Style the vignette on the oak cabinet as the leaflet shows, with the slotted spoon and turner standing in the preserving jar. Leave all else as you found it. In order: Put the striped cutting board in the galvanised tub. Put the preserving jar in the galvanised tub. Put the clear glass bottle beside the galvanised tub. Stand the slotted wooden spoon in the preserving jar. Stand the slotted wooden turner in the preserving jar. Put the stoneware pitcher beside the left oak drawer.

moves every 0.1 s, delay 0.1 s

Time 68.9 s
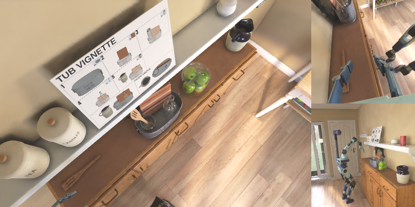C569 R409743224546577544569500427069e459662205

B502505502
hold
hold
hold
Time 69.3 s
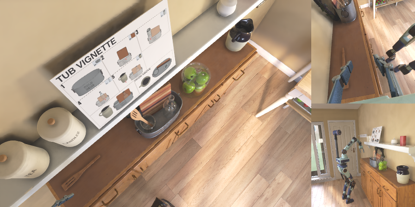C569 R408743223546577544569500428069e458662204

R497510504
R493522508
R489534512
R488541514
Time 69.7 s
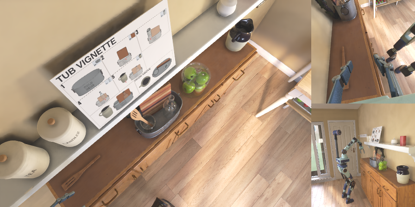C569 R406751226547577544569500428070e454667206

R486545515e481530512
R483543519
R478536525
R473528529500500501500
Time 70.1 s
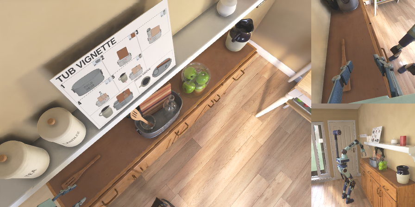C569 R398769234547576544569500427070e445681210

R471519532
R471513533
R477511527
R484510517
